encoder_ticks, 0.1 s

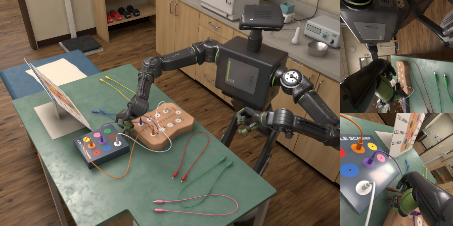R joints 84 30 -88 66 57 -112 117, 572 -311 951, -10 0 -99, 2 -100 0, 9, tips 18 29 106, 18 64 107, 6 43 74, -10 40 66, -21 39 59. L joints 54 65 -38 120 129 -74 -109, 365 147 1088, 44 -59 -68, 80 60 -1, 12, tips 18 -28 106, 18 -66 107, 7 -44 74, -10 -41 66, -21 -39 60. Torso joints 431. Base. Camera 1345 589 1989, -60 -50 -62, -64 77 1
3007,2392,1052,2796,2694,775,3383,9,18,29,106,18,64,107,6,43,74,-10,40,66,-21,39,59,2666,2784,1615,3408,3519,1203,809,12,18,-28,106,18,-66,107,7,-44,74,-10,-41,66,-21,-39,60,431,0,0,2048

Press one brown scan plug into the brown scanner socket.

3012,2411,1022,2817,2716,794,3393,9,18,30,106,18,64,107,6,43,74,-10,40,66,-21,39,60,2665,2784,1615,3408,3519,1203,808,12,18,-28,106,18,-66,107,7,-44,74,-10,-41,65,-21,-39,60,432,0,0,2048
